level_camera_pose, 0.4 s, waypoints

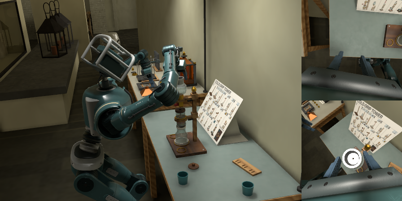R 117 480 1618, 22 80 55, 94 -3 -34, 68. L -30 628 1997, 25 97 1, 0 1 -100, 52. Base. Camera 897, -2 35 94, 100 7 0
R529620654522580555594497466068 L493657749525597501500501400052 B500500500

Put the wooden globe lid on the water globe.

R529614654523580555594497466068
